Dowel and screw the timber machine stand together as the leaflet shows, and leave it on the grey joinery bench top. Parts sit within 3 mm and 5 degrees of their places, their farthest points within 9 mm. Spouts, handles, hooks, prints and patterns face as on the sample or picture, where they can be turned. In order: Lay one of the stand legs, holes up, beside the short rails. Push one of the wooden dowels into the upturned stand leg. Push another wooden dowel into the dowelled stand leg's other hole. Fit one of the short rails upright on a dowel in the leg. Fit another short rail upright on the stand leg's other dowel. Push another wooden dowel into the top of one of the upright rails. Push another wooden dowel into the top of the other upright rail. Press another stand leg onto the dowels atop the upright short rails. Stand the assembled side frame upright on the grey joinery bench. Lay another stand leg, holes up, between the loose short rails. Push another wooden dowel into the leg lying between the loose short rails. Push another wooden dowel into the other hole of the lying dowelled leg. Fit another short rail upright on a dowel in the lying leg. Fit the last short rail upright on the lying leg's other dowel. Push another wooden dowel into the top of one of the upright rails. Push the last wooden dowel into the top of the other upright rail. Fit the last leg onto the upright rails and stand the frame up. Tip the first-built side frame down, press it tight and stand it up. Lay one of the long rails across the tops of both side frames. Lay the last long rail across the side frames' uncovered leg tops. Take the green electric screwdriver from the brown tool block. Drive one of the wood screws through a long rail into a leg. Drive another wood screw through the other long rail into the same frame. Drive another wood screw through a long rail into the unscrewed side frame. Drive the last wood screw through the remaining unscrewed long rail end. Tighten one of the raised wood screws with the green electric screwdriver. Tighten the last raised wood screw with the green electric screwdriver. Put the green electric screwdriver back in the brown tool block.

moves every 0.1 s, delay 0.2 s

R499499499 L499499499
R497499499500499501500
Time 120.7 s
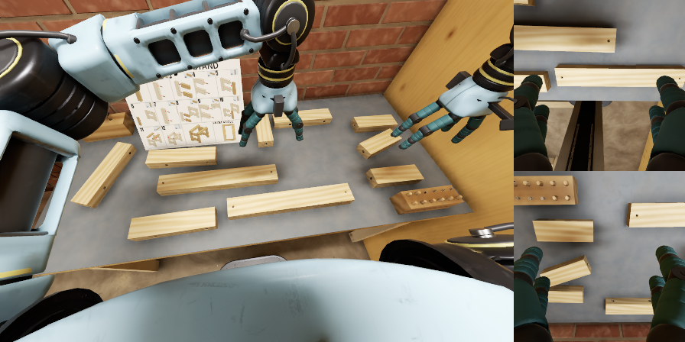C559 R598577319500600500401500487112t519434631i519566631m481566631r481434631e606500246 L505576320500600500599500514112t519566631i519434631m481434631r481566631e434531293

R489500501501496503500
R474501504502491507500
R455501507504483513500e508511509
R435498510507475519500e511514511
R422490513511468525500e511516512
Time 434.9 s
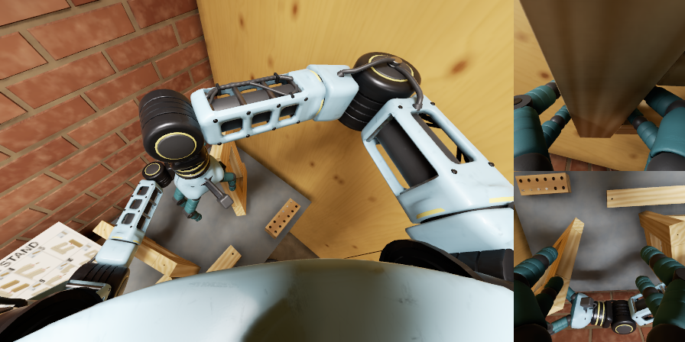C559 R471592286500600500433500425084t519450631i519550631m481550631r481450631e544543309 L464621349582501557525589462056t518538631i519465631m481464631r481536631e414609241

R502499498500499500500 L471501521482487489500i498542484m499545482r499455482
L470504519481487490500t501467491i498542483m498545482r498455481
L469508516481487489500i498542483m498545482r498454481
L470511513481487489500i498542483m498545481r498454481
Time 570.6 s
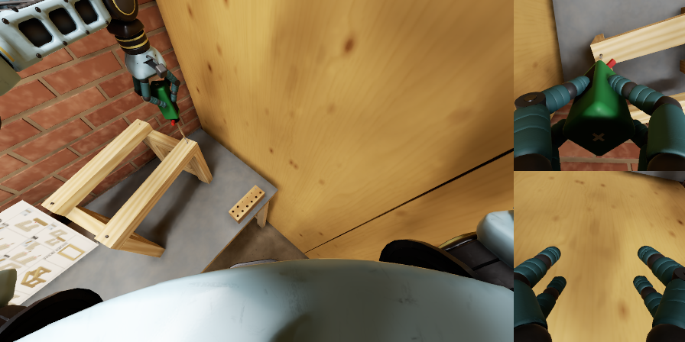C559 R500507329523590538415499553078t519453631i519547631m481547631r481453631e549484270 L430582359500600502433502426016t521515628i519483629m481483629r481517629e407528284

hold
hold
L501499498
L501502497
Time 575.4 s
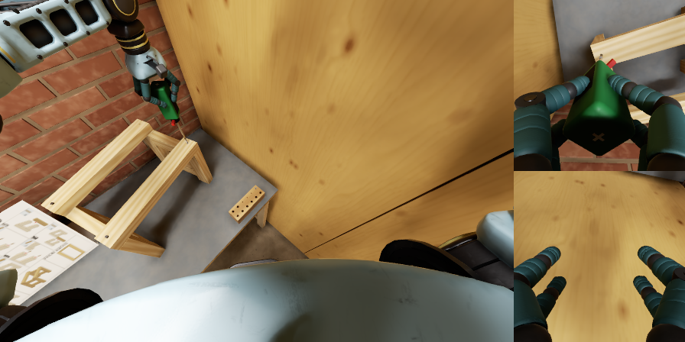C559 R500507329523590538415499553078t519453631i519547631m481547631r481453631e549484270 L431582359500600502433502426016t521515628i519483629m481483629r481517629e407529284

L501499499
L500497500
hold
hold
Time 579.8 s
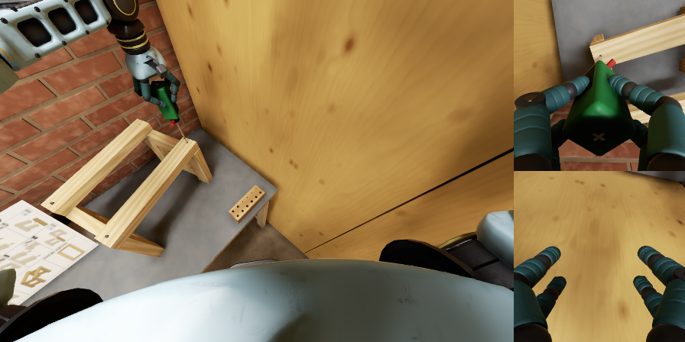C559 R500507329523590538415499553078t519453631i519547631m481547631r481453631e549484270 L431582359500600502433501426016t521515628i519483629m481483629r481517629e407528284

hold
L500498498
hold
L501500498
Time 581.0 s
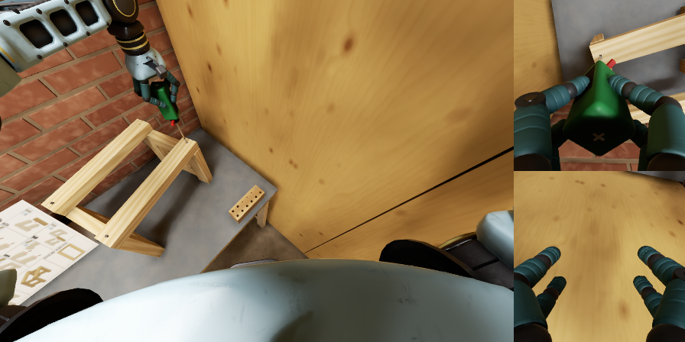C559 R500507329523590538415499553078t519453631i519547631m481547631r481453631e549484271 L430582359500600502433501426016t521515628i519483629m481483629r481517629e407528284

L501503498
L502504499
L502504500
L502504500
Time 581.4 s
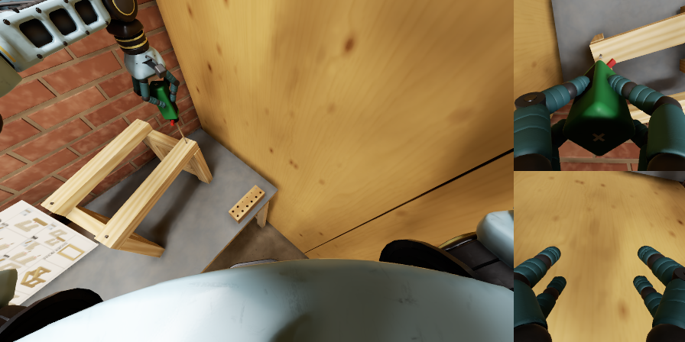C559 R500507329523590538415499553078t519453631i519547631m481547631r481453631e549484271 L430582359500600502433502426016t521515628i519483629m481484629r481517629e407529284

L503504500
L503504499
L503504498
L502504497
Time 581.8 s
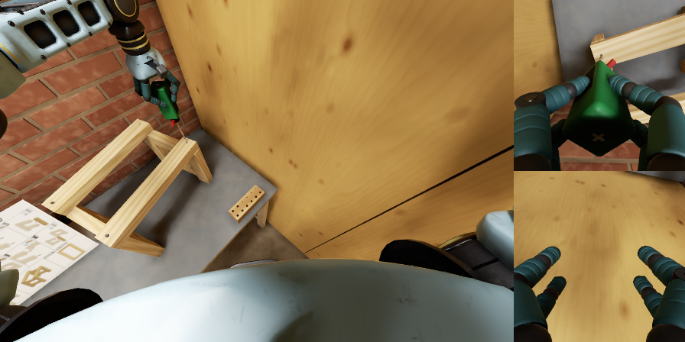C559 R500507329523590538415499553078t519453631i519547631m481547631r481453631e549485271 L430582360500600503433502426016t521515628i519483629m481484629r481517629e407529285

L501504496
L500504496
L499504496
L498504497
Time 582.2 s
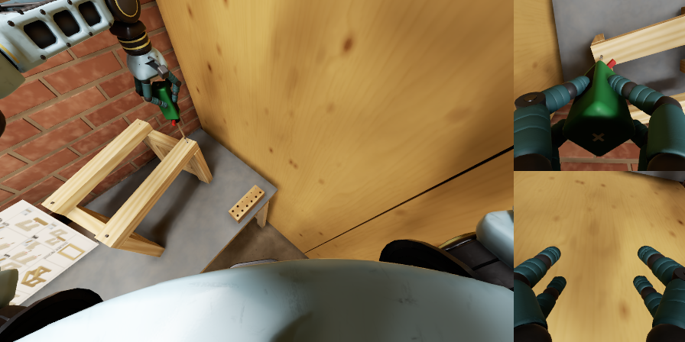C559 R500507329523590538415499553078t519453631i519547631m481547631r481453631e549485271 L431582359499600503433502426016t521515628i519483629m481484629r481517629e407529285

L498504498
L498504499
L498504499
L498504500
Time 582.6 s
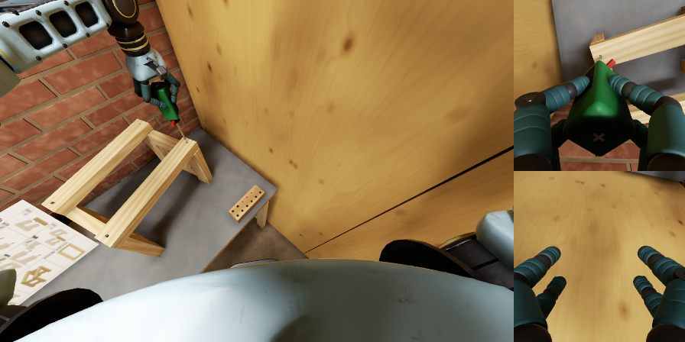C559 R500507329523590538415499553078t519453631i519547631m481547631r481453631e549485271 L430582359500600503433502426016t521515628i519483629m481484629r481517629e406529284

L498504501
L499504501
L501504501
L502506500
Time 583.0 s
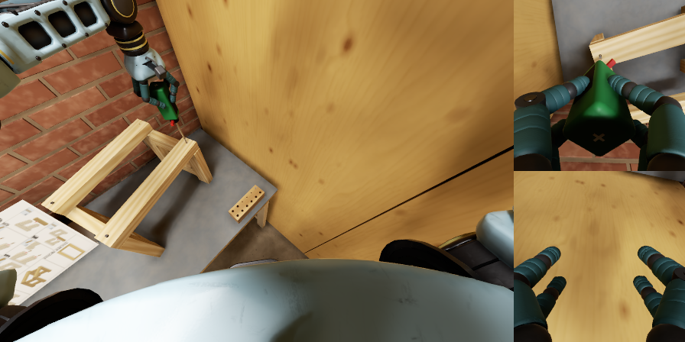C559 R500507329523590538415499553078t519453631i519547631m481547631r481453631e549485271 L429582359500600503433502426016t521515628i519483629m481484629r481517629e406529285

L503507498
L502508498
hold
hold
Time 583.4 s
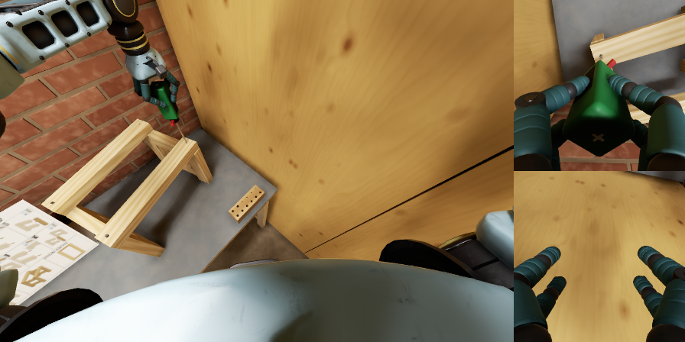C559 R500507329523590538415499553078t519453631i519547631m481547631r481453631e549485272 L430583360500600503433502426016t521515628i519483629m481484629r481517629e406529285

L499509500
hold
hold
hold
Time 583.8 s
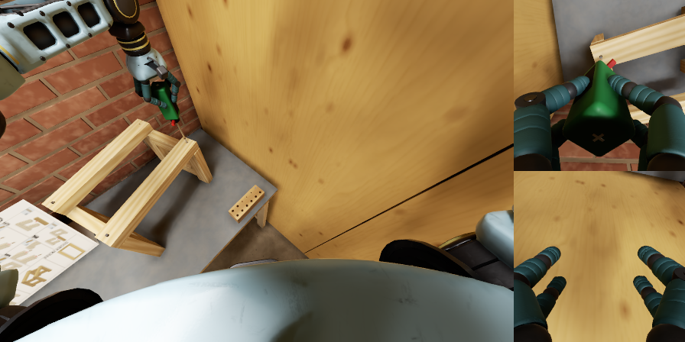C559 R500507330523590538415499553078t519453631i519547631m481547631r481453631e548485272 L430583360500600503433502426016t521515628i519483629m481484629r481517629e406529286

hold
hold
hold
hold
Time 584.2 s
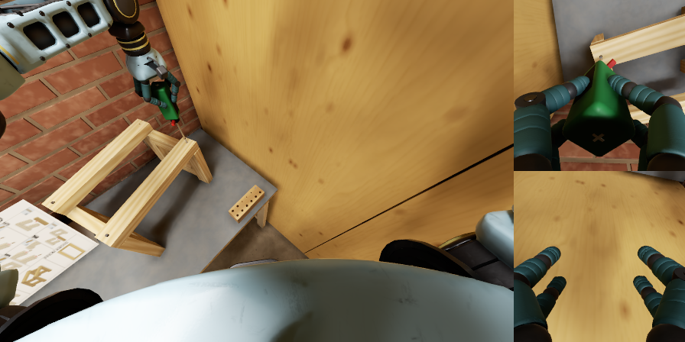C559 R500507330523590538415499553078t519453631i519547631m481547631r481453631e548485272 L430583360500600503433502426016t521515628i519483629m481484629r481517629e406529286

L500502500
L500496499
L500495499e502495500
hold
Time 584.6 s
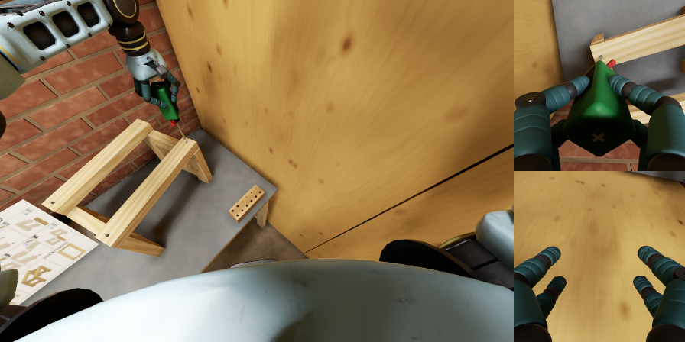C559 R500507330523590538415499553078t519453631i519547631m481547631r481453631e548485272 L430582360500600503433502426016t521515628i519483629m481484629r481517629e407529286

hold
L502496496
hold
hold
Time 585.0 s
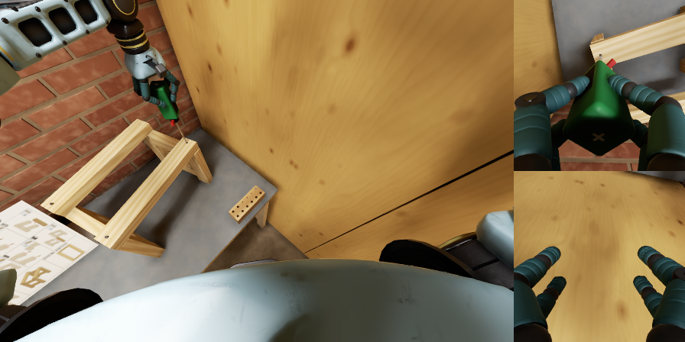C559 R500507329523590538415499553078t519453631i519547631m481547631r481453631e550484270 L430582359500600502433501426016t521515628i519483629m481484629r481517629e407528283

hold
L501500499
L501502498
L501503498
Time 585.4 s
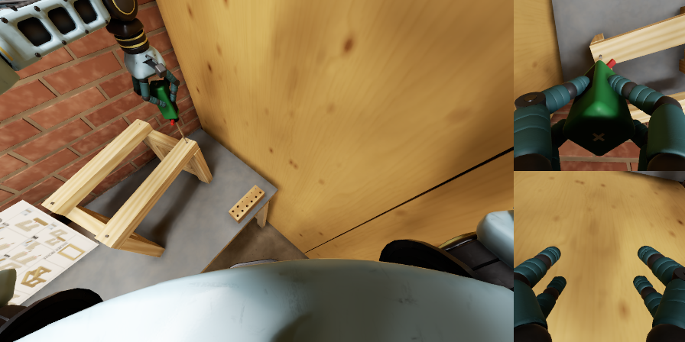C559 R500507329523590538415499553078t519453631i519547631m481547631r481453631e549484271 L430582359500600502433502426016t521515628i519483629m481484629r481517629e407528284

L501503498
L501501498
L501499498
L501496499
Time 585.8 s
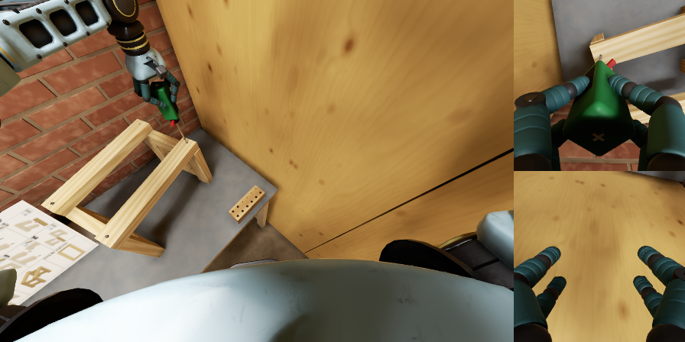C559 R500507329523590538415499553078t519453631i519547631m481547631r481453631e549484270 L430583359500600502433502426016t521515628i519483629m481484629r481517629e407528284

hold
hold
L503497497
L504497495
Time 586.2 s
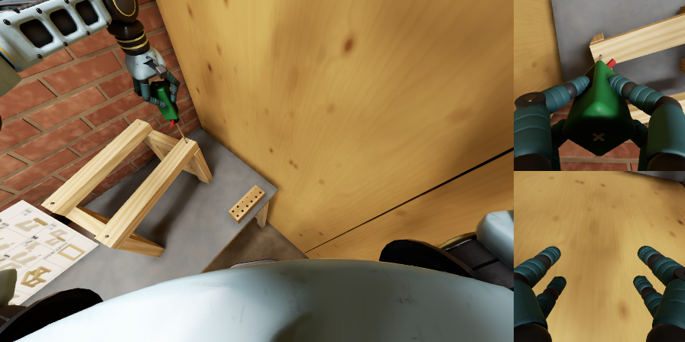C559 R500507329523590538415499553078t519453631i519547631m481547631r481453631e549484270 L430582359500600502433501426016t521515628i519483629m481484629r481517629e407528284

L505497493
L505498493
L505498497
L505498502
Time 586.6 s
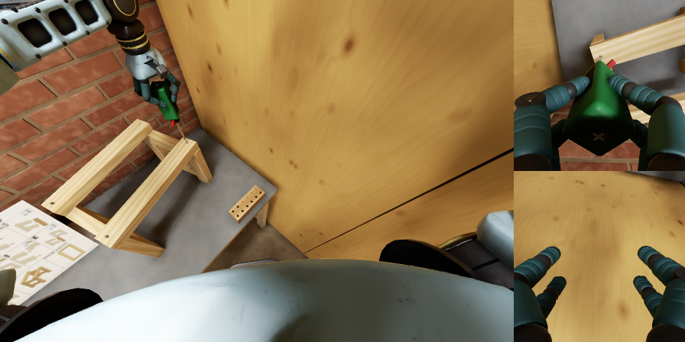C559 R500507329523590538415499553078t519453631i519547631m481547631r481453631e549484270 L431582358500600502433502426016t521515628i519483629m481484629r481517629e406528284

L503498499
L501498495
L500498495
L501498498
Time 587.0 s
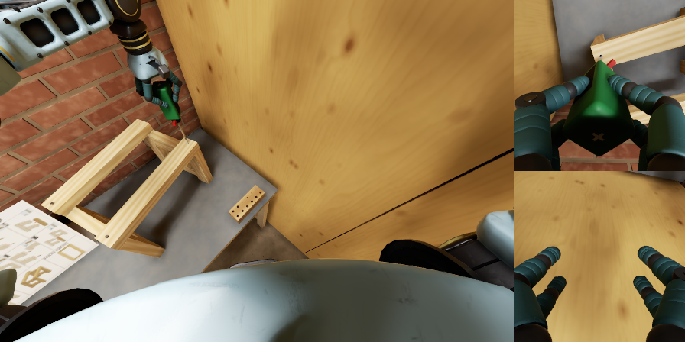C559 R500507329523590538415499553078t519453631i519547631m481547631r481453631e549484270 L432582358499600502433501426016t521515628i519483629m481484629r481517629e407528284

L500498500
L500498501
L499498500
hold
